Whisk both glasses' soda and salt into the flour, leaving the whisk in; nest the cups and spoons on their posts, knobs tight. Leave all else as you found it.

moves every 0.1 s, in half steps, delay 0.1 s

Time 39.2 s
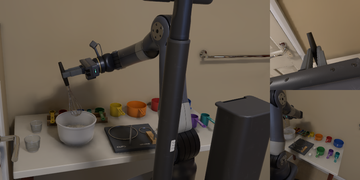C520 R436590524410522463462500592013e530535484

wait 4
R501526496
R499554494500500498500
R495570495
R490570500
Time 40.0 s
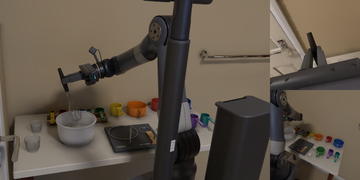C520 R435598523410522463462500592013e529536486

R487562512
R494552521
R511538529
R527526526
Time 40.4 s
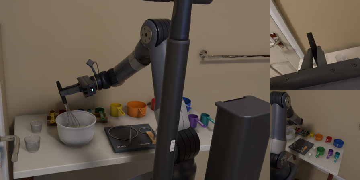C520 R434611526410523463462500592013e523540495

R542518506
R545514481
R530506455
R508502442
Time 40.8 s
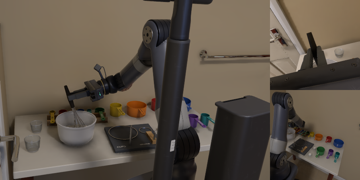C520 R442615524410522463462500593013e525540496

R476498446
R450498465
R439500498
R444498534
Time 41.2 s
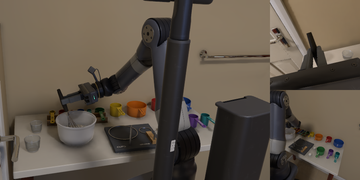C520 R435615517410524463462500592013e523539492

R470496559
R501498567
R536498556
R561498533
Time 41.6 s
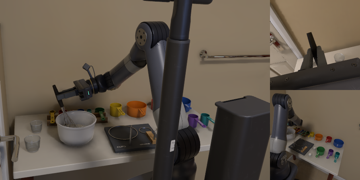C520 R430615529410523462462501592013e519543499

R568498497
R558500465
R532500441
R504498431
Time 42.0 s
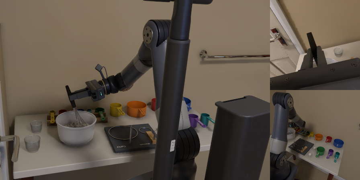C520 R443615524410522463462500593013e525540496

R469500443
R444500466
R436498501
R444498534
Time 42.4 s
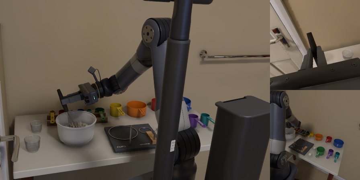C520 R433615517410523463462500592013e522540493

R470498559500500502500
R501498566
R536498554
R560498528
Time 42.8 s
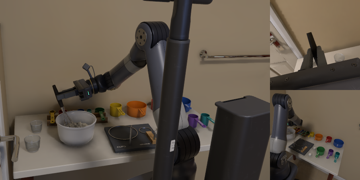C520 R432615530410523462461501592013e519543500

R560498494
R548498465
R524500450
R498500449
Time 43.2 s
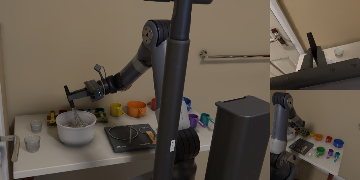C520 R441615525410522463462500592013e525540496

R475500462
R463498482
R462498505
R471498521
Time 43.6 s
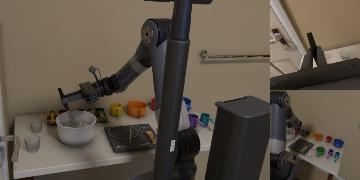C520 R434615520410523462461500592013e522540494

R488498530
R504498531
R520498524
R528498514
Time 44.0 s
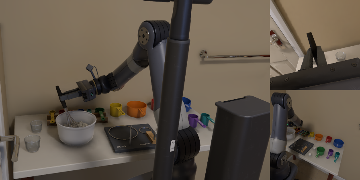C520 R434615526410523462462500592013e521542498

R529498498
R524498484
R513498476
R503500474
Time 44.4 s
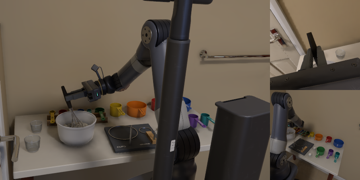C520 R439615524410523463462500592013e524540496

R488500477
R479498483
R474498499
R473498513
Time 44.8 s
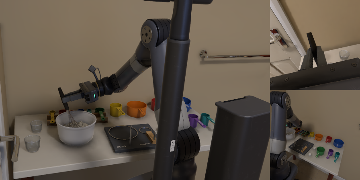C520 R434615521410523462461500592013e522540495

R484500527
R499498535
R518498534
R534498523
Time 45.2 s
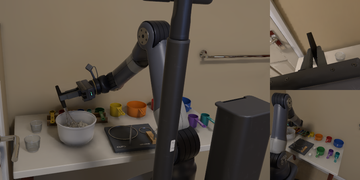C520 R434615528410523462461500592013e521542499

R547498501
R546498483
R530498484
hold
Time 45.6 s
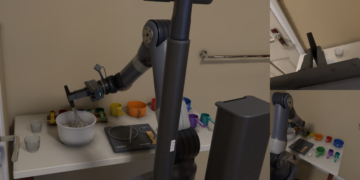C520 R442615526410522463462500592013e525540497

R502500498
hold
hold
hold
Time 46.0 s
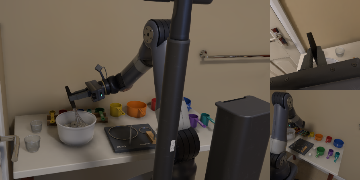C520 R442615526410523462461500592013e525540497

hold
hold
hold
R501500494
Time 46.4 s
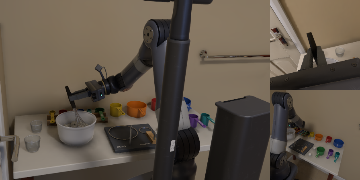C520 R442615526410523463462500592013e525540497

R501500474
R498498451
R476498448
R450498463
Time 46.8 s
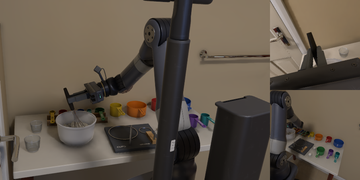C520 R441615520410523463462500592013e525539494

R441500498
R447498532
R470498559
R501498567
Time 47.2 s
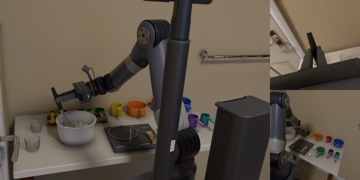C520 R429615523410523462461501592013e519542497

R536498556
R559498532
R568498497
R560500465
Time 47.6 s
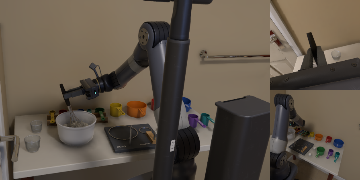C520 R439615531410522463462500592013e523542500

R533500439
R502500431
R468500445
R446498467
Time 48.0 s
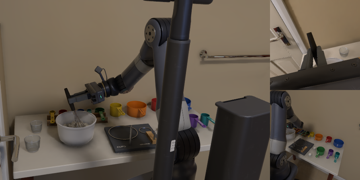C520 R440615518410523463462500592013e525539492

R436498501
R444498534
R472498558
R501498566
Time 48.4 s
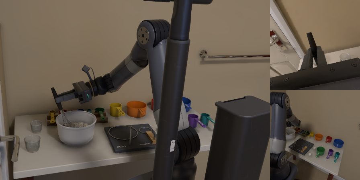C520 R429615523410523462461501592013e519542497

R534498554
R558498528
R562498494
R550498465
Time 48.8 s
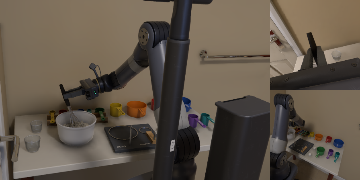C520 R439615530410522463462500592013e523542499

R522500449
R498500449
R475500462
R463498482
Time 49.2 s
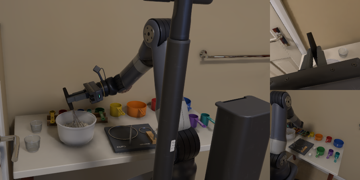C520 R439615520410523463462500592013e524539494

R462498505
R471498521
R487498532
R504498531
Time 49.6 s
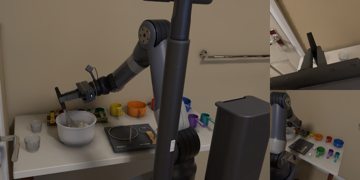C520 R432615523410523462461500592013e521541496

R520498524
R526498511
R529498498
R526498485
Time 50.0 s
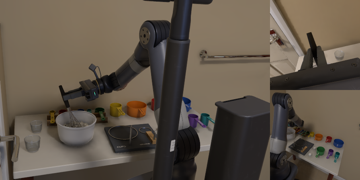C520 R437615526410523463462500592013e522541498

R513498476
R501500474
R488500477
R479498483
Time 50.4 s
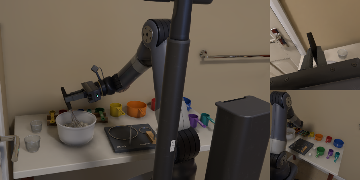C520 R438615522410523463462500592013e524540495

R474498499
R473498513
R484500527
R499498535
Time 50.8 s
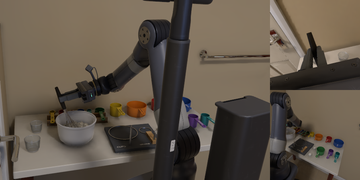C520 R432615524410523462461500592013e520541497

R520498533
R536498524
R544498503
R545498479
